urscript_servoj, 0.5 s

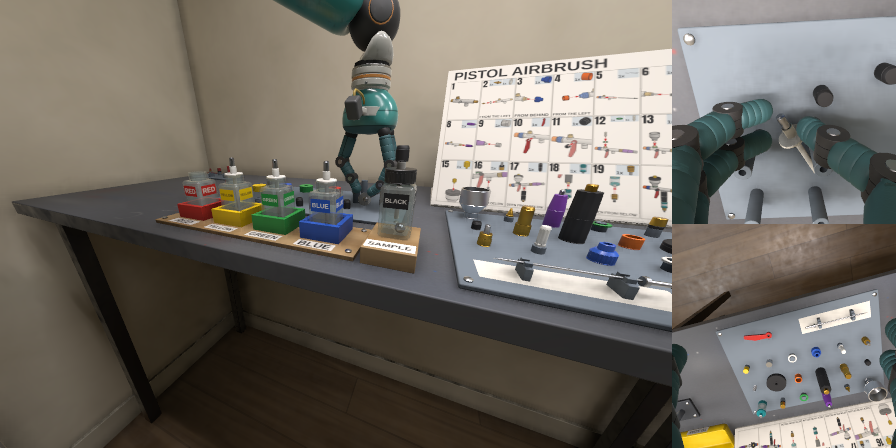R joints 147 71 -74 120 129 -98 -5, 352 -119 259, 0 0 -100, 0 100 0, 126, tips 0 -75 146, 12 74 147, -12 74 147. L joints 138 72 -116 102 -70 68 145, 527 233 48, -1 0 -100, -11 99 0, 16, tips 0 17 145, 12 -16 146, -12 -15 147. Torso joints 360. Base. Head 34 20. Camera 169 53 122, 77 53 -35, 56 -83 0
servoj([2.5625, 1.2326, -1.2936, 2.0934, 2.2478, -1.7057, -0.0801]) # right
rq_move(0) # right
set_thumb([0.000, -0.075, 0.146]) # right
set_index([0.012, 0.074, 0.147]) # right
set_middle([-0.012, 0.074, 0.147]) # right
servoj([2.4152, 1.2528, -2.0177, 1.7798, -1.2172, 1.1882, 2.5392]) # left
rq_move(223) # left
set_thumb([0.000, 0.017, 0.145]) # left
set_index([0.012, -0.016, 0.146]) # left
set_middle([-0.012, -0.015, 0.147]) # left
set_torso([0.360])
set_base([0.000, 0.000, 0.0000])
set_head([0.5993, 0.3530])

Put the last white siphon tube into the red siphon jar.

servoj([2.3780, 1.2399, -2.0247, 1.7822, -1.2433, 1.1487, 2.5527]) # left
set_thumb([0.000, 0.017, 0.146]) # left
set_middle([-0.012, -0.016, 0.147]) # left
set_base([0.000, 0.000, 0.0003])
